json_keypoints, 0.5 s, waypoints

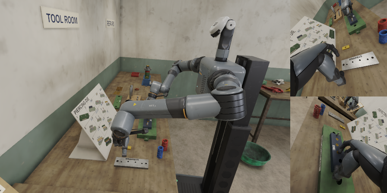R 423 -82 47, -2 -1 -100, 46 89 -2, 26, tips 17 18 108, 27 78 110, 6 44 75, -13 40 67. L 515 363 108, -2 3 -100, -37 93 3, 35, tips 17 -12 112, 27 -82 113, 6 -44 75, -13 -40 67. Base. Camera 386 976 633, 6 -92 -38, -99 -9 6
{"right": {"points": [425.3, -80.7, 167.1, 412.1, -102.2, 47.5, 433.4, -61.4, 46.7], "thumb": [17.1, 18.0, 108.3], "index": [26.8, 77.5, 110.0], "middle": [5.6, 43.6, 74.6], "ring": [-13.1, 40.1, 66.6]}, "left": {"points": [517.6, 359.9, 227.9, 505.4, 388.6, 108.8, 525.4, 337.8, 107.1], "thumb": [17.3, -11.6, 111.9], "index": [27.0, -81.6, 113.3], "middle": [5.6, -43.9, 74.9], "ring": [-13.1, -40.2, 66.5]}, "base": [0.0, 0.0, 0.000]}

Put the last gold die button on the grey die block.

{"right": {"points": [453.4, -109.7, 215.0, 436.8, -126.3, 95.7, 462.8, -97.3, 94.4], "thumb": [17.1, 22.7, 108.3], "index": [26.2, 68.5, 109.5], "middle": [5.6, 43.7, 75.1], "ring": [-13.1, 40.1, 66.7]}, "left": {"points": [517.2, 359.1, 229.0, 505.5, 387.8, 109.8, 525.5, 336.4, 108.2], "thumb": [17.2, -11.0, 112.5], "index": [27.2, -81.8, 113.3], "middle": [5.6, -43.9, 75.0], "ring": [-13.3, -40.3, 66.0]}, "base": [0.0, 0.0, -0.001]}
